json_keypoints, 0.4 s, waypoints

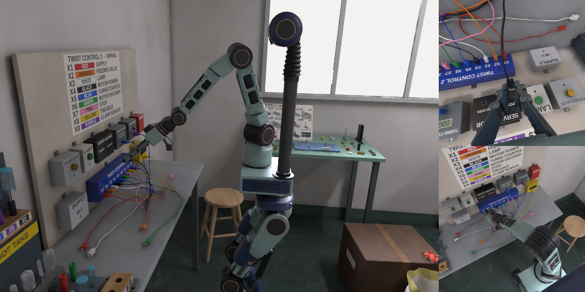R 583 155 267, 76 13 -64, -16 99 1, 15. Base. Camera 44 1430 744, 11 -95 -30, -99 -12 2
{"arm": {"points": [491.7, 139.5, 343.1, 585.5, 137.7, 266.3, 580.1, 172.0, 266.7]}, "base": [0.0, 0.0, 0.000]}

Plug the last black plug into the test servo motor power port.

{"arm": {"points": [549.3, 140.5, 340.1, 641.9, 132.6, 263.4, 641.5, 152.6, 263.6]}}
